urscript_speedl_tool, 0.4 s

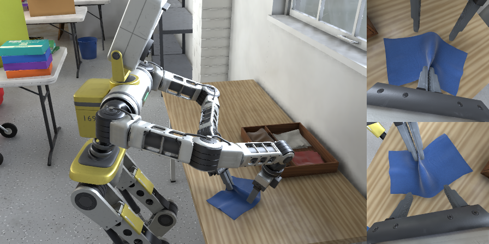R 253 819 1016, -28 94 20, 59 0 81, 79. L 169 832 1072, 41 86 -30, -59 0 -81, 3. Base. Camera 866, 0 47 89, 100 0 0

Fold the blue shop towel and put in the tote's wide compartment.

speedl(in_tool([0.000, 0.000, 0.000, 0.00, 0.00, 0.00]), a=5) # right
rq_move(73) # right
speedl(in_tool([0.005, -0.001, -0.012, 0.00, 0.12, 0.00]), a=5) # left
rq_move(255) # left
set_base([0.000, 0.000, 0.000])
